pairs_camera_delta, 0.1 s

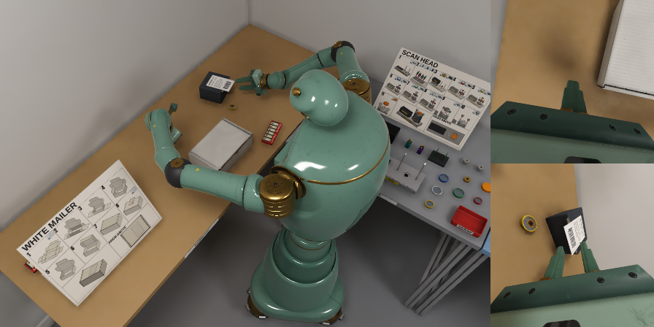R -22 -362 1921, -85 -2 53, -38 -67 -64, 30. L -292 -108 1693, 8 21 97, 80 57 -19, 0. Base. Camera 2301, 0 -59 -81

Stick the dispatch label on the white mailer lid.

R: position x=-3 y=+0 z=+4 rotation rx=+0.5 ry=-1.2 rz=+0.9 | L: position x=+0 y=+0 z=+0 | base forward=+0 left=+0 turn_left=+0.0
